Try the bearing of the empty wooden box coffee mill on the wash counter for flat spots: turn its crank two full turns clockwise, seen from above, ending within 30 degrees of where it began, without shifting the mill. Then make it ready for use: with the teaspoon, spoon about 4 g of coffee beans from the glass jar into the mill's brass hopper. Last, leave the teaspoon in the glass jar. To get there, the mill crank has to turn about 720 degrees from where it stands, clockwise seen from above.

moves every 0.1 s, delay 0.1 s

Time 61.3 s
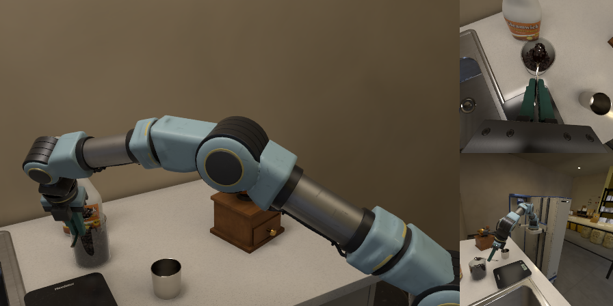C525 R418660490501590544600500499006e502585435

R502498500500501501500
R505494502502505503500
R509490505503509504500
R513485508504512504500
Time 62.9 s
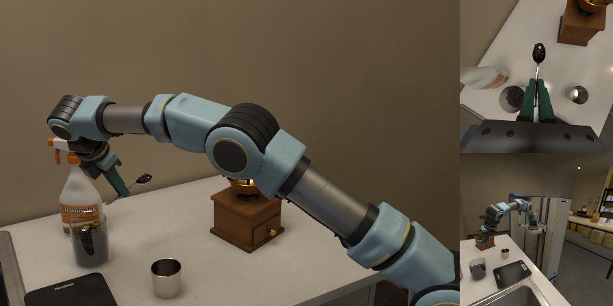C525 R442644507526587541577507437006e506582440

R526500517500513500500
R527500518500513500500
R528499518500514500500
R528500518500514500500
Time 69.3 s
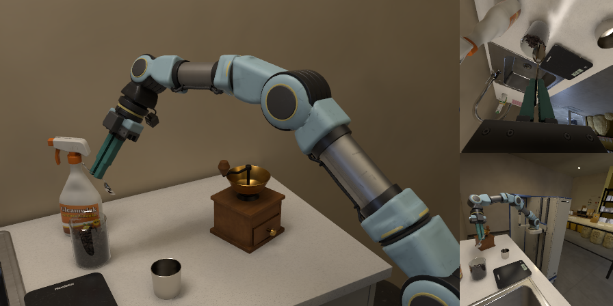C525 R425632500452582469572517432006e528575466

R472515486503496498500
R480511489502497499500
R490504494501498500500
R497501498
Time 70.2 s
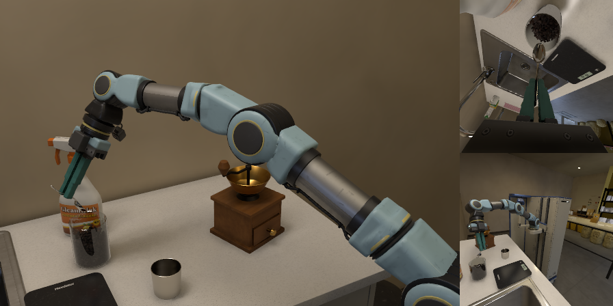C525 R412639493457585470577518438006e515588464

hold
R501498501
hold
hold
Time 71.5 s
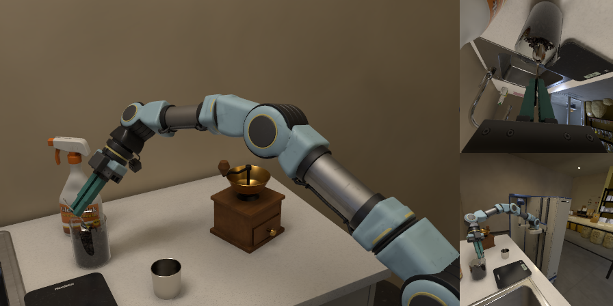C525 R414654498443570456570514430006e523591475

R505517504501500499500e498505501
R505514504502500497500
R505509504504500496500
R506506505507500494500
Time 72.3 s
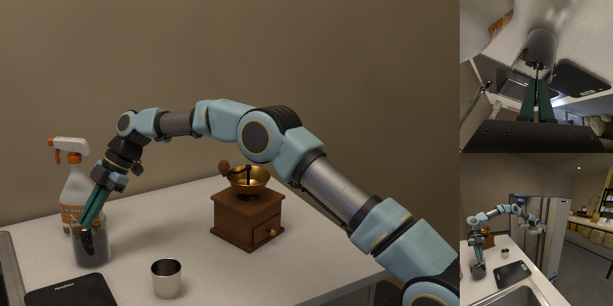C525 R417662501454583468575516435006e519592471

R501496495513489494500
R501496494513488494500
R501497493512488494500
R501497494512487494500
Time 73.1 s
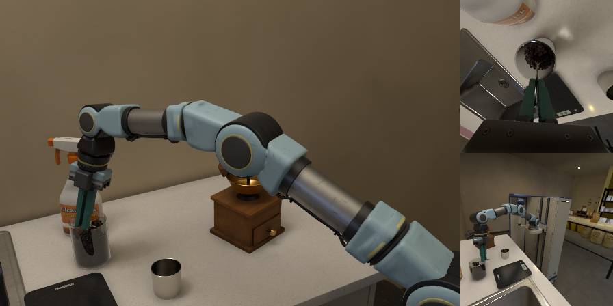C525 R418661496479597490595518474006e510592459

R501499496512489493500
R501500495513491492500
R502501494513492492500
R501500494514494493500
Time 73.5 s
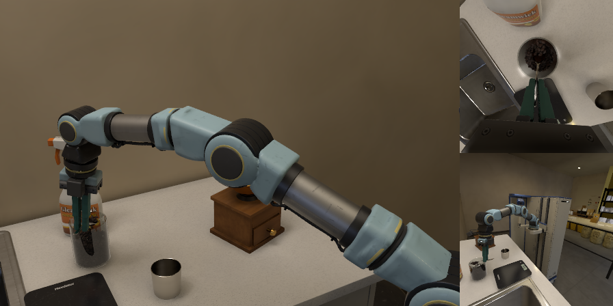C525 R418661495490599506599510492006e505592452

R501499493512496494500
R501499491511498496500
R501501492512499497500
R500499493514500497500
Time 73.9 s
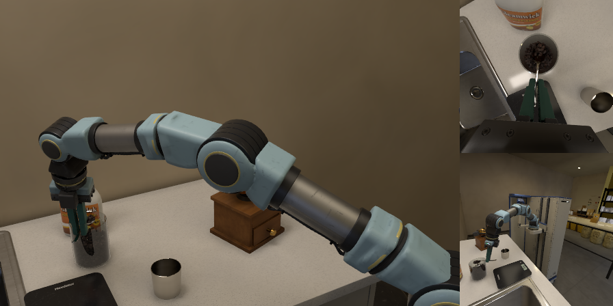C525 R418661492497598521600504498006e503590443

R500497496514500497500
R501495498512500498500
R501494499508500499500
R500493499505500500500
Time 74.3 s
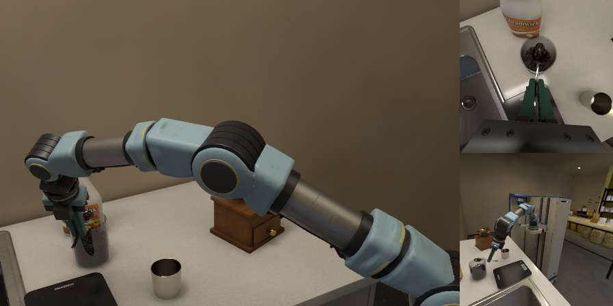C525 R418661490501591541600500499006e501587433

hold
hold
hold
hold
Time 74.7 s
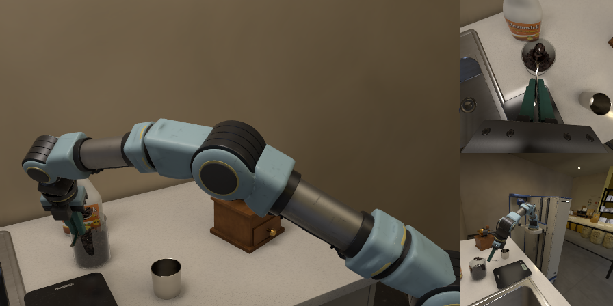C525 R418659490501590544600500499006e501586431

hold
R501499499
hold
hold
hold
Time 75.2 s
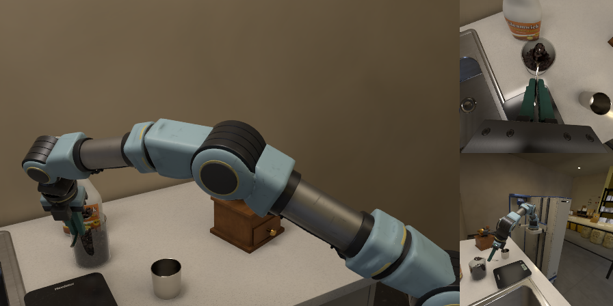C525 R418659490501590544600500499006e501586431

R504496502502504500500
R508492505503508499500
R512487507503511498500
R516483509503514498500
R517480510502516499500
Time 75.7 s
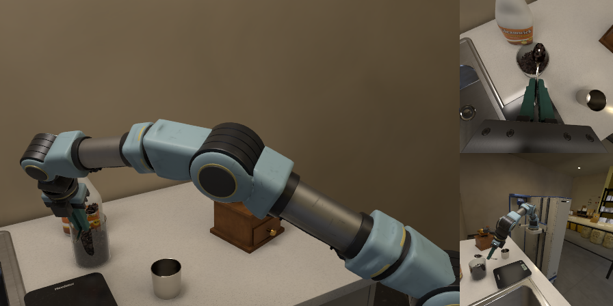C525 R421657492506588546599499489006e500587430

R517480511501516500500
R517482512500516500500
R518483513500516500500
R520486514500515499500
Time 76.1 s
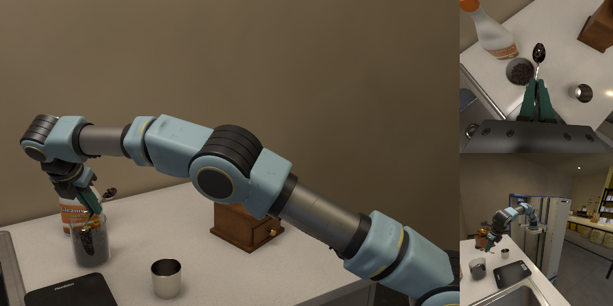C525 R428648496518588545594499466006e500589433

R522489514500514500500
R523495515500514500500
R524496516500514500500
R525499517500514500500
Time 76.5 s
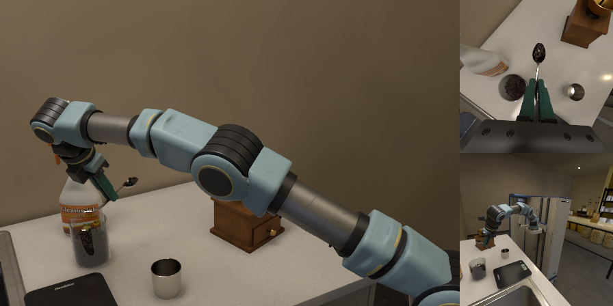C525 R435644502526588541586498448006e501590438

R526499516500514500500
R526500517500513500500
R526500517500513499500
R527499518500514500500
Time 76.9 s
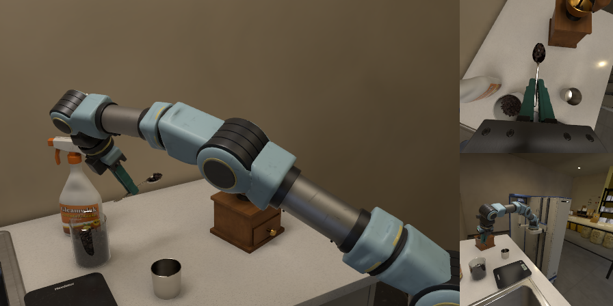C525 R447644510535588533571498430006e503589443

R527499518500514500500
R528499518500514500500
R527500518500513500500
R528500518500512500500
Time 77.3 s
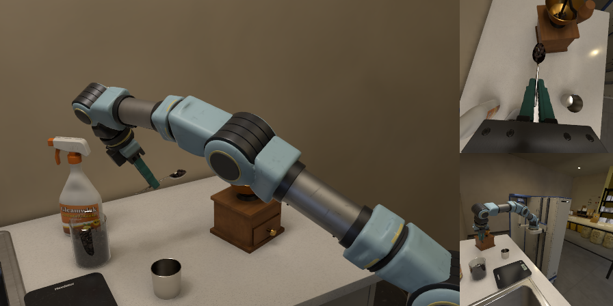C525 R459645518541587525555498417006e506589450

R528499517500512501500
R529498516499510503500
R530497516499508505500
R530496515499508506500e516480503
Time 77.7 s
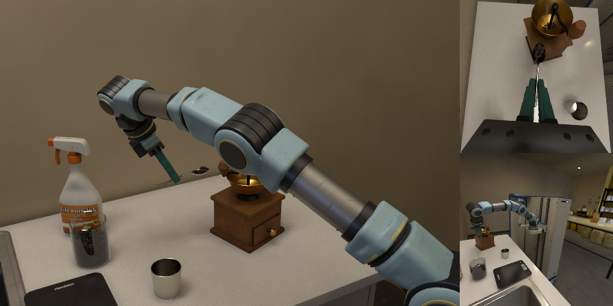C525 R471645526543588518540499408006e511586455

R528496514499508506500e516483504
R526496514499507505500e516485507
R524495513499507506500e517485507
R518494509497505510500
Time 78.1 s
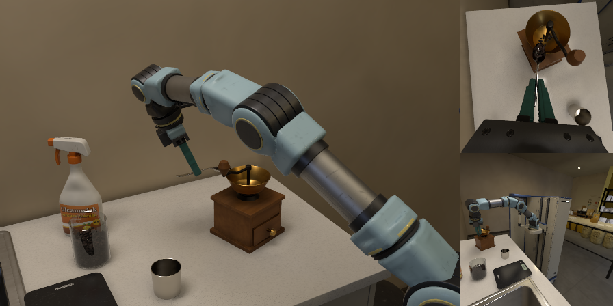C525 R483643532537592511529500404006e518578457

R511492505496502514500
R505493502498500510500
R502497499
hold
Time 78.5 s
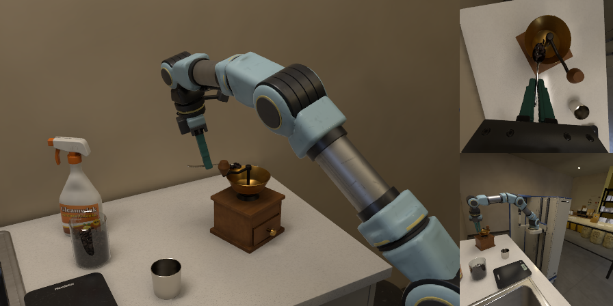C525 R488641535523597506525500403006e526571459

R500498500500500500500
hold
R501499500
hold
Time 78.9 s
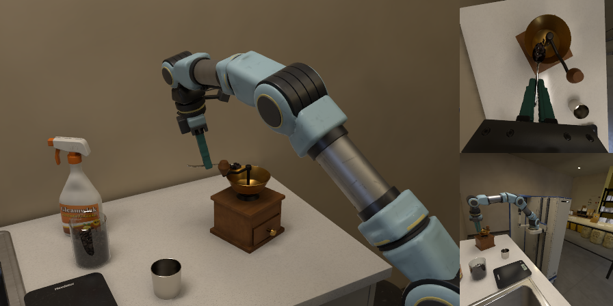C525 R488641535523597506525500403006e527570459

hold
hold
hold
R501498499499500504500
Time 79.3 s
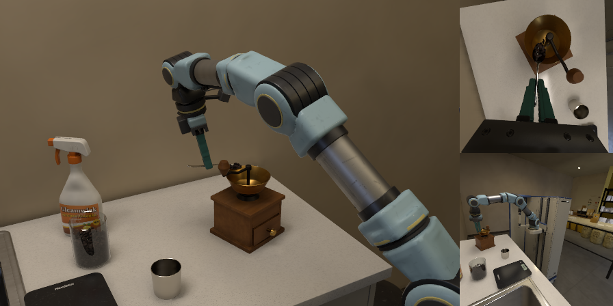C525 R488641535523597506525500403006e527570459

R502496500498500509500
R504493501497500514500
R504493501496500517500
R506492501495500518500
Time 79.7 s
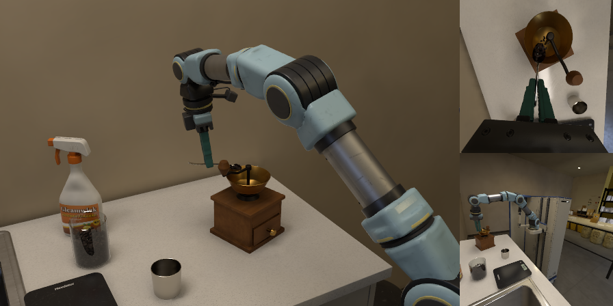C525 R488640535514599504525500403006e532566459

R506491501495500518500
R507491501496500518500
R507491501496500518500
R508491501495500518500
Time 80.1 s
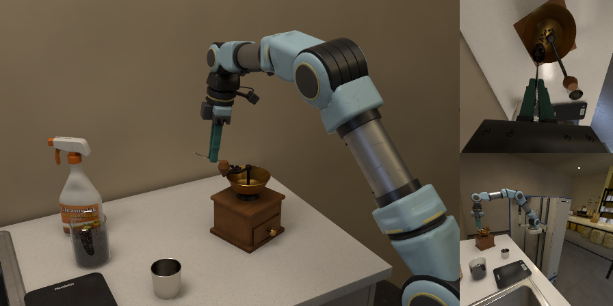C525 R491637536484599496525500403006e544559460

R509492502495500518500
R510492502496500518500
R510491502496500517500
R511491502496500517500
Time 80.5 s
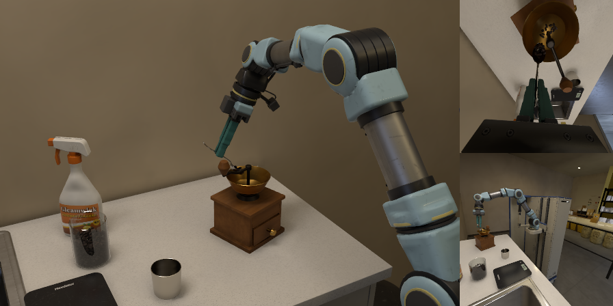C525 R494634536459590490524500403006e556555463

R512493502495499518500
R513493502495499518500
R512493503495500518500
R512493503496500518500
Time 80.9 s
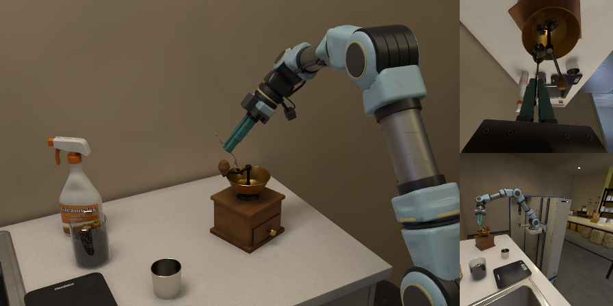C525 R499630537437576484525500403006e566554466

R512494502496500516500
R508492501497500510500
R503490500
R500490500
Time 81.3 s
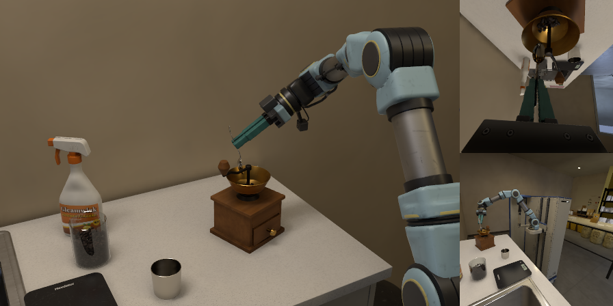C525 R503628539422559480524500403006e573555470

R498492499
R490494494502497499500
R479493489504495498500
R467492483505492497500
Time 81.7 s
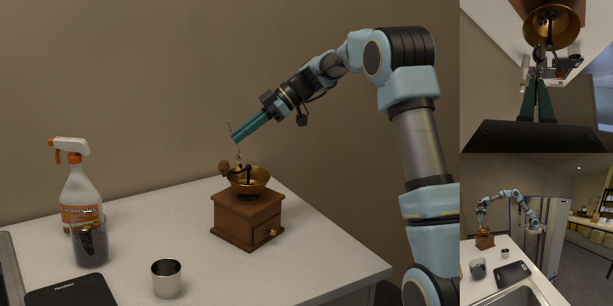C525 R502624538422559479526501403006e573555469

R459490479506490496500
R456491477506490495500
R456493476506490495500e475501492
R456498478506491496500e475503494
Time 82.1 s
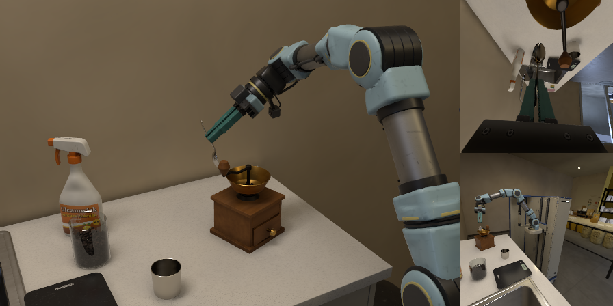C525 R485621530429566474539507408006e565554466

R455502478505493497500e476505496
R457504479504493498500e477507497
R456504479504493498500
R456505479505493497500
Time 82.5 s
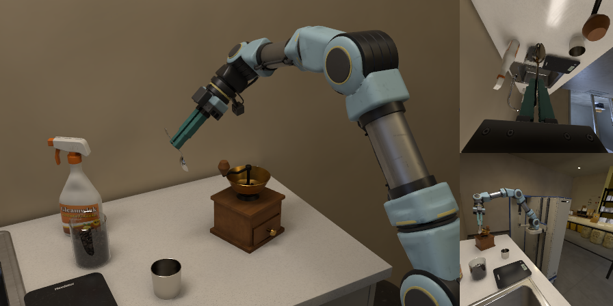C525 R466621520436571471551511415006e554556464

R457505479505493497500
R457506479504493497500
R458506480504494497500
R459508480504494498500
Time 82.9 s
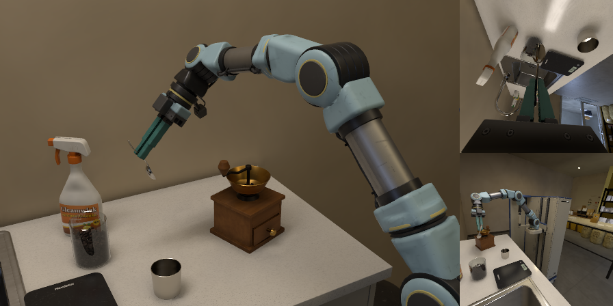C525 R449624512442576470559514421006e543562464

R461510481504494498500
R462514481504494498500
R463516482504494498500
R464518483503495498500
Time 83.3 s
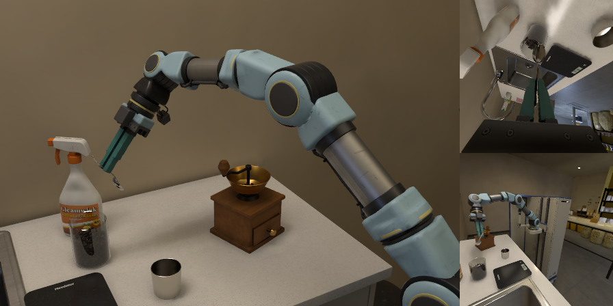C525 R430629503449580469568516428006e530571463

R466518484503496498500
R472515486503496499500
R479511490502497499500
R489505495
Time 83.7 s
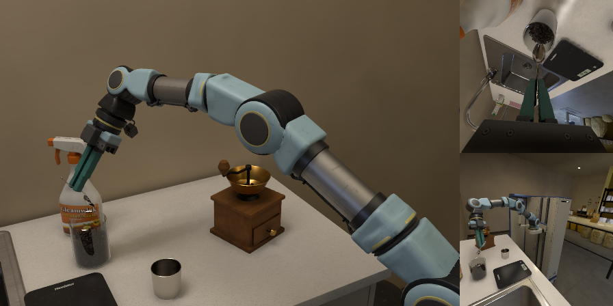C525 R416636497453583469573516434006e518583462

R497501498
hold
hold
R500504502497503501500
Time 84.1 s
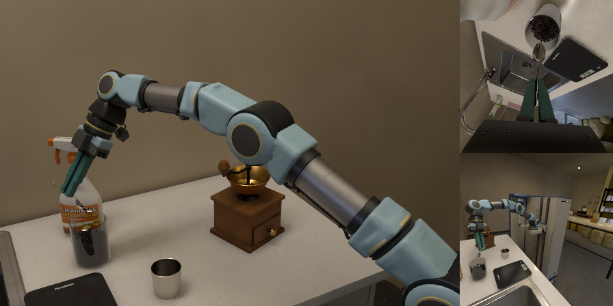C525 R412639495455584469574517435006e515587462

R500511505495506502500
R499519508492510502500
R499522511490513503500
R500524512489513503500
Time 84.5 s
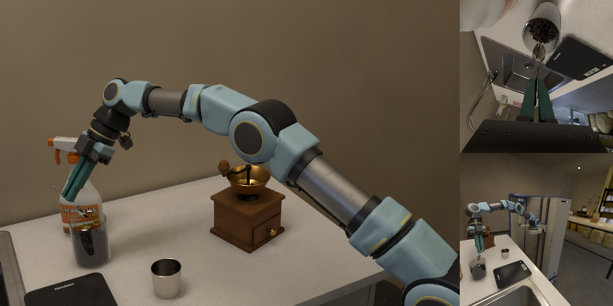C525 R411643497450581468568513428006e516588464

R501522510491512503500
R502520507495507501500
R504518504
R505517503
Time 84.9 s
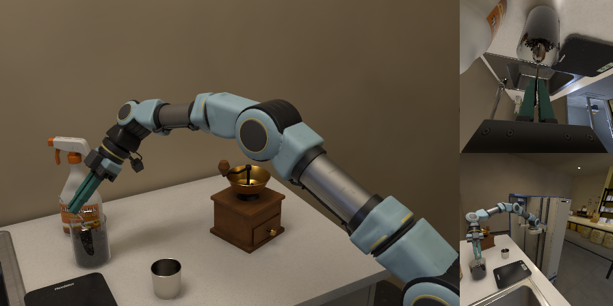C525 R411654501442575466555505417006e519589469

R505515502501500499500e498502499
R504512501
R503508500
R503504502
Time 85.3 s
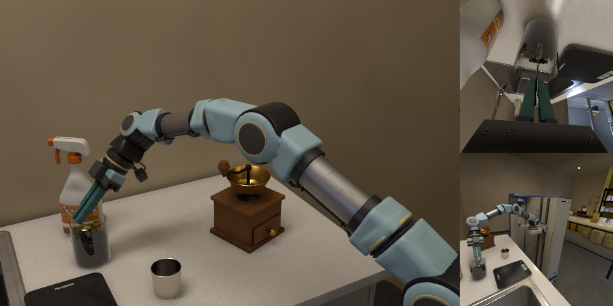C525 R413660502443575467555505417006e518590469

hold
hold
hold
hold
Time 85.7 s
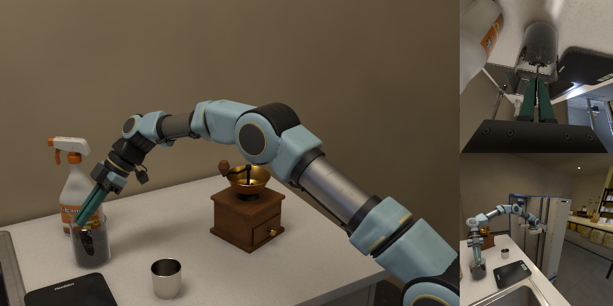C525 R414662502443575467555505417006e518591470

hold
hold
R501499499500500500512
hold
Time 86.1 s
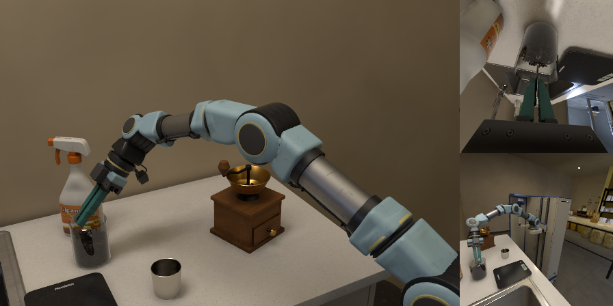C525 R414662502443575467555505417006e518591470

hold
hold
hold
hold
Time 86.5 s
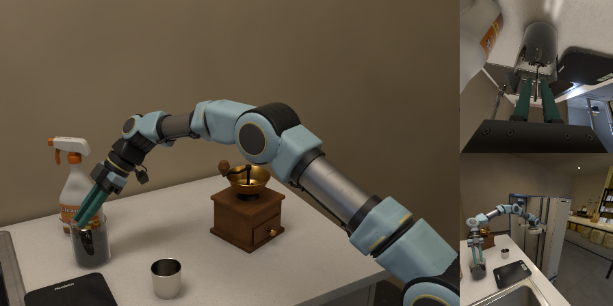C525 R414662502443575467555505417018e518590469

R503496501
R507492503
R511487504500500500503
R513483504
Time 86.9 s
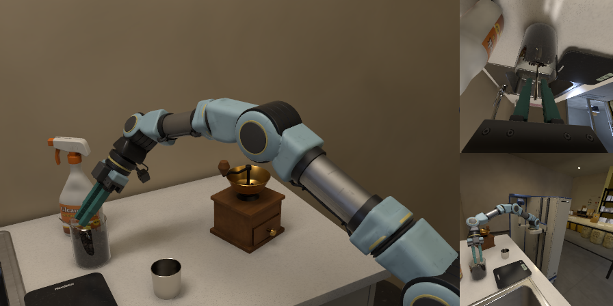C525 R415661503443575467555505417018e519589470

R515482503502500497511
R516482502504501492500
R515481500507501488516
R515480499508500486500
